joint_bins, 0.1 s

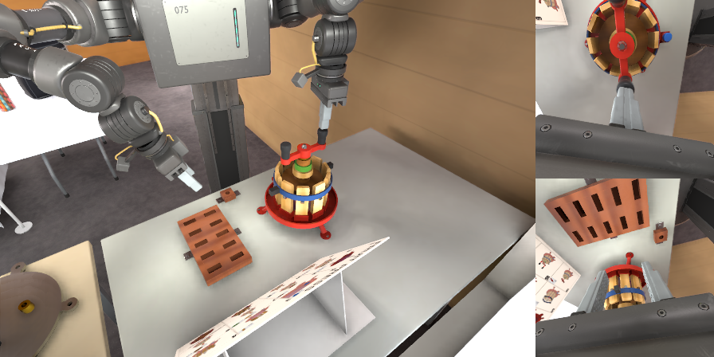R joints 101 32 -114 113 -47 12 -112, 458 -112 223, -11 41 -91, -97 -26 0, 50. L joints 122 36 -120 131 -65 12 -89, 416 245 294, 0 -1 -100, -100 0 0, 0. Torso joints 785. Base. Camera 1011 -45 669, -74 16 -65, 24 97 -3

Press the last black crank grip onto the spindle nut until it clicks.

128 128 128 128 128 128 128 116 126 128 127 128 128 126 128 1 128 128 128 128
